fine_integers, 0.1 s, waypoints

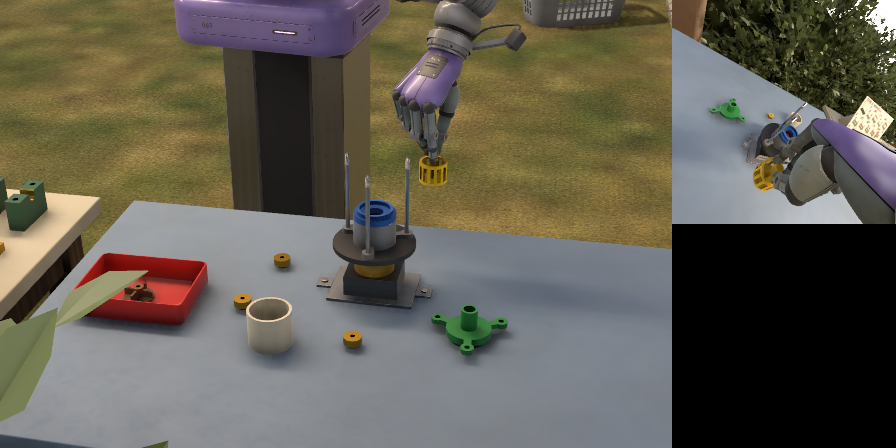R 444 454 974, -1 0 -100, 95 -31 -1, 0, tips 15 38 122, 24 59 122, 5 45 121, -8 29 65, -17 31 56. Base. Camera 1735 777 1561, -83 -30 -47, -33 94 -2
44390,45386,97372,-25414,-18367,49,0,1463,3798,12173,2392,5876,12212,512,4524,12117,-803,2850,6463,-1683,3138,5614,0,0,0

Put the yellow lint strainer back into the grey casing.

46385,44551,102591,-25737,-17924,58,0,1775,5093,11674,2192,4922,11923,508,4176,11954,-818,2847,6404,-1634,3146,5665,9,-14,1
